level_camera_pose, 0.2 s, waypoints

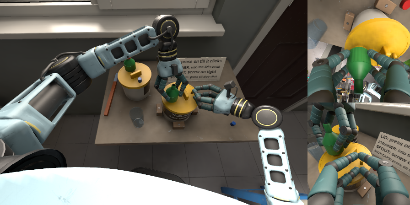R 167 430 306, -69 37 62, 67 0 74, 0, tips 19 -8 130, 19 5 130, -19 8 131, -19 -5 131. L 68 423 302, 16 90 -40, 92 1 39, 32, tips 20 24 130, 19 -25 130, -19 -25 131, -19 26 131. Base. Camera 580, 0 85 53, 100 0 0
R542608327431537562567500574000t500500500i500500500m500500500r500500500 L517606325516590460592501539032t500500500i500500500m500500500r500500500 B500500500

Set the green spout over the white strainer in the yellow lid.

Rt500503499i500497498m500494498r500507497 L517606326516590459592501539039t500504500i500495500m500495500r500504500
